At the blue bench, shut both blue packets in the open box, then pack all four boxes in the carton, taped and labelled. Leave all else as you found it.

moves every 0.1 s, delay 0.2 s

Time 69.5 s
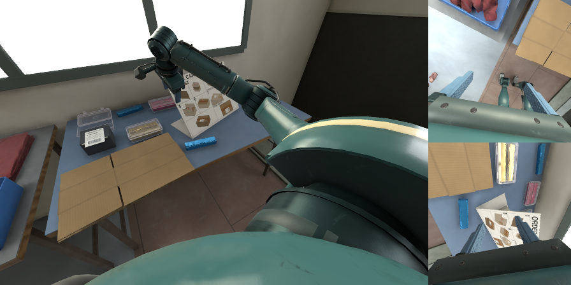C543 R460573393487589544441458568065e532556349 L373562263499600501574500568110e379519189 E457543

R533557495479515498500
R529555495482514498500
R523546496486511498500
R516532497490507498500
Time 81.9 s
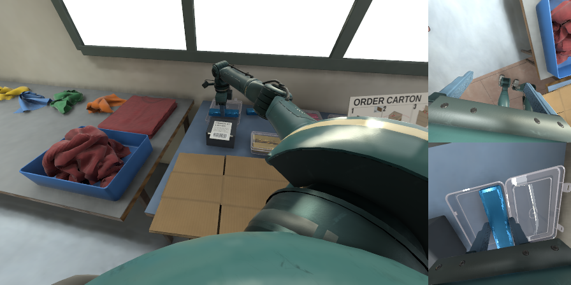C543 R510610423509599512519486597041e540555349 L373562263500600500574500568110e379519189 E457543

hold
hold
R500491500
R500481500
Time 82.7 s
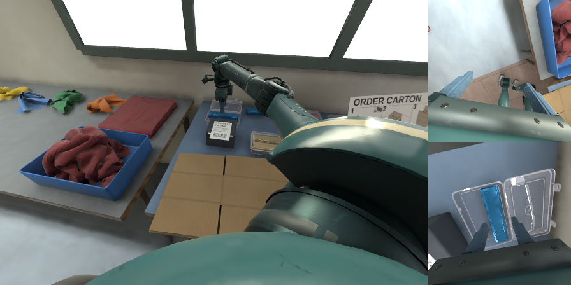C543 R510603423509599513519486597051e540553349 L373562263499600500574500568110e379519189 E457543

R544494499493501525500
R548494500499501518500e543498491
R552493503506501507500
R555493506510500496500
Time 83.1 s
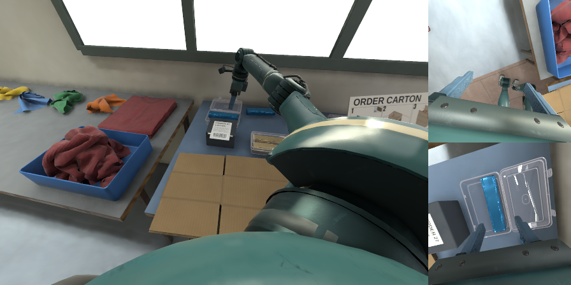C543 R522599422480598503521502598065e552552348 L373562263500600500574500568110e379519189 E457543

R556493510514497486500
R555493513516493480500
R546494511513491481500
R533496507508492485500
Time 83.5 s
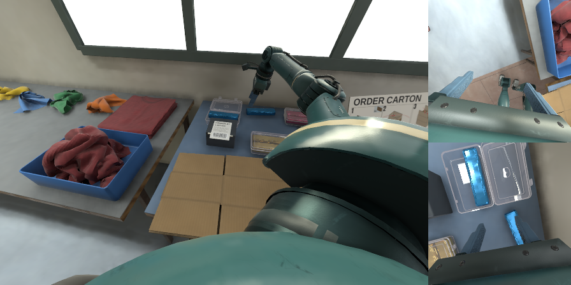C543 R546595425482597516519487597065e570550342 L373562263500600501574500568110e379519189 E457543

R517498504504495492500
hold
R500500500
hold
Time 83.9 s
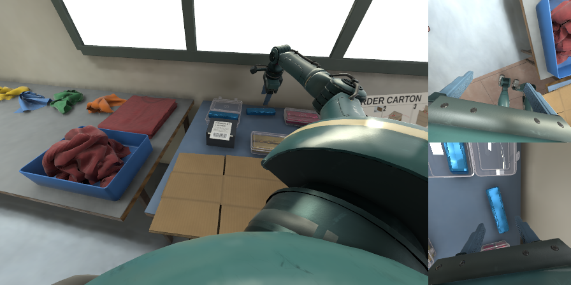C543 R561593429501596529504471596065e576548339 L373562263500600501574500568110e379519189 E457543

R500503501500500500496
R500517504
R500531506500499500500
R500534507
R500529507
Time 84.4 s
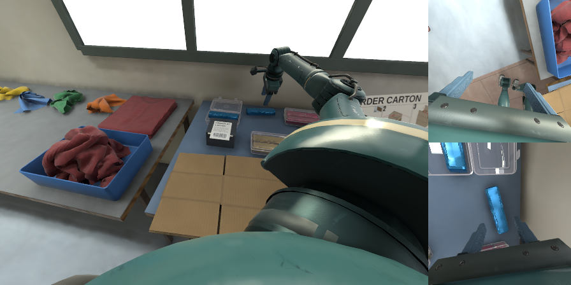C543 R561597429501596529503471596061e575549340 L373562264499600501574500568110e379519189 E457543

R500523506
R500518506
R500516506
R500515505
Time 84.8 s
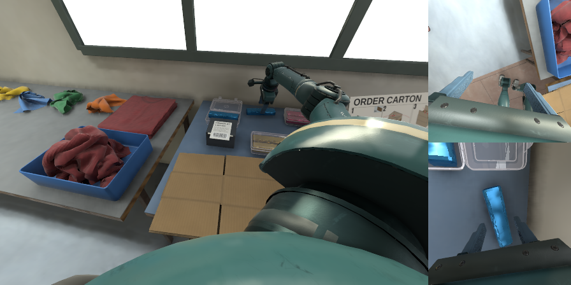C543 R561610432500596529503471596061e571554341 L373562263499600500574500568110e379519189 E457543

R500509503
hold
hold
hold
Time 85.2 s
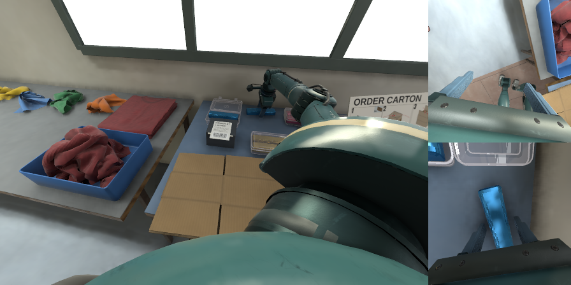C543 R561616434500596529503471596061e565556343 L373562263499600500574500568110e379519189 E457543

R501500500500500500496
hold
R500500500500500500496
hold
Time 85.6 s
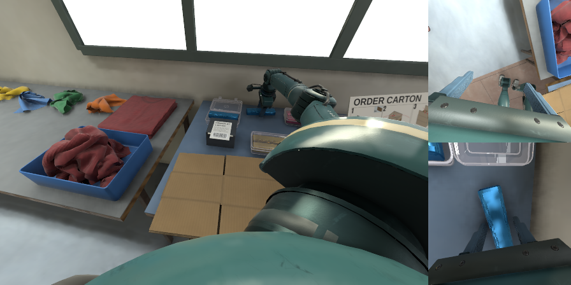C543 R561616434500596529503471596057e565556343 L373562263500600500574500568110e379519189 E457543

R500500500500500500496
hold
R500500500500500500496
hold
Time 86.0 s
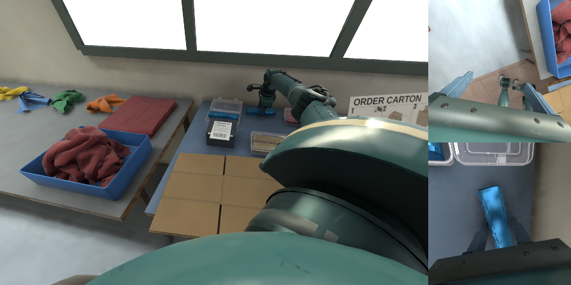C543 R561616434500596529503471596049e565556343 L373562263499600500574500568110e379519189 E457543

R500500500500500500496
hold
R500500500500500500496
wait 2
R500489500
R500477500
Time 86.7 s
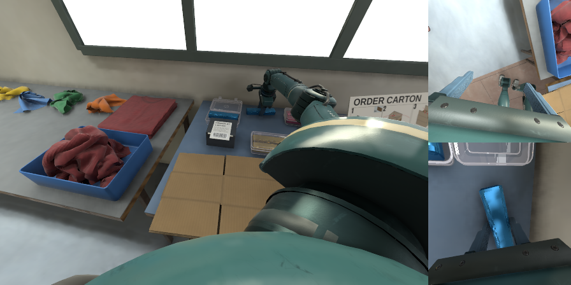C543 R561616434500596529503471596043e565556343 L373562263499600500574500568110e379519189 E457543

R500472500
R498471499500500499500
R491465496500502493500
R482459494499504487500
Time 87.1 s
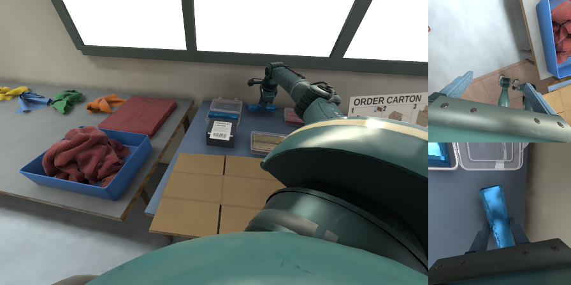C543 R561608434500596529503471596043e567554343 L373562263499600500574500568110e379519189 E457543

R470466492494506486500
R460478491489508489500
R452489489488509496500
R448497486489508502500
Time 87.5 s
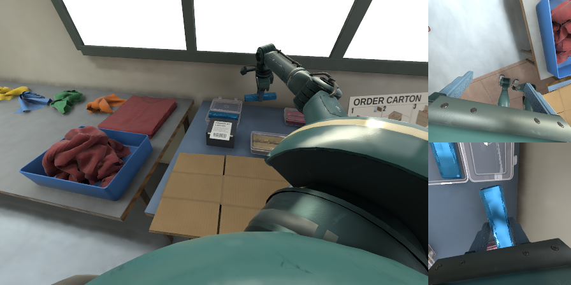C543 R554592432516595525504474596043e563549345 L373562264499600501574500568110e379519189 E457543

R447501481490506506500
R447503477492505509500e488502500
R450505473495503511500e509511499
R455506471496502511500e515516497
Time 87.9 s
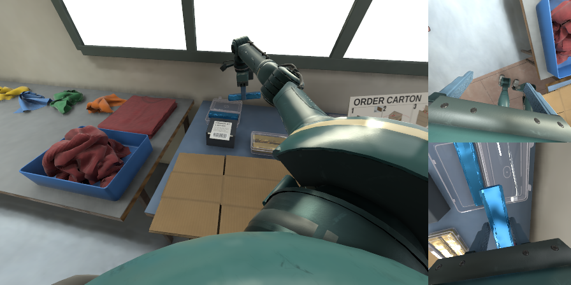C543 R532589425518598507515491598043e542545350 L373562263499600500574500568110e379519189 E457543

R465505474497501509500e514513497
R475503480498501507500
R487502489
hold
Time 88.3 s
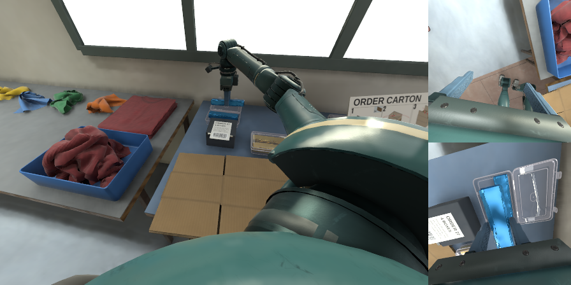C543 R512592414504600501519499598043e547551349 L373562263500600500574500568110e379519189 E457543

hold
hold
R500512500499500493500
R500523500497501486500
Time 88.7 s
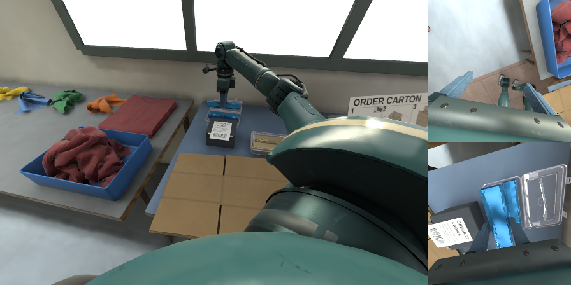C543 R509592411500600500520500598043e548552349 L373562263500600500574500568110e379519189 E457543

R500526500497501485500
R500524500498500488500
R499521501499500494500
R497517501500500500500
